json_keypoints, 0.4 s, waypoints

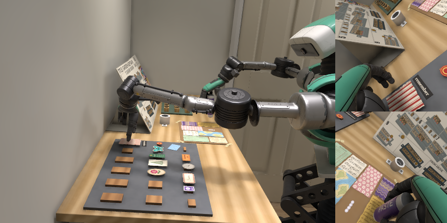R 526 -137 93, -6 -2 -100, 92 39 -6, 24, tips 15 25 125, 24 65 126, 6 64 125, -10 43 56, -22 42 51. L 722 252 49, 8 4 -100, -39 92 0, 66, tips 15 -6 125, 24 -88 125, 6 -88 125, -10 -40 66, -21 -39 60. Base. Camera 220 1129 440, 36 -89 -28, -92 -39 6
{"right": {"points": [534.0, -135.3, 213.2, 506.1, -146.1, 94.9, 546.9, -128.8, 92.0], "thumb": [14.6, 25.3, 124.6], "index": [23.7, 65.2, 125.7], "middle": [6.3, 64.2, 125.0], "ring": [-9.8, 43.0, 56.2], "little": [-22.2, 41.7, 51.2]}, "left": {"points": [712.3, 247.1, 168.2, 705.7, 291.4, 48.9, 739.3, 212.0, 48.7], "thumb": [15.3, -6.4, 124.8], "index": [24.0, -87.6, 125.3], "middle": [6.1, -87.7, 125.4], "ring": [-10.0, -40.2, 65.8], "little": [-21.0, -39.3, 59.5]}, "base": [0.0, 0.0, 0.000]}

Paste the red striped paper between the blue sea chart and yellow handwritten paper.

{"right": {"points": [533.9, -135.2, 213.4, 512.8, -143.2, 94.6, 540.1, -131.6, 92.7], "thumb": [16.2, 38.4, 121.9], "index": [22.6, 58.0, 124.1], "middle": [6.3, 59.9, 123.6], "ring": [-9.8, 42.0, 57.7], "little": [-21.2, 40.8, 52.7]}, "left": {"points": [712.7, 246.1, 142.5, 706.4, 289.7, 22.9, 739.9, 210.4, 23.2], "thumb": [15.4, -6.3, 124.7], "index": [24.0, -87.8, 125.3], "middle": [6.1, -87.9, 125.4], "ring": [-10.1, -40.3, 65.8], "little": [-21.2, -39.2, 58.8]}}
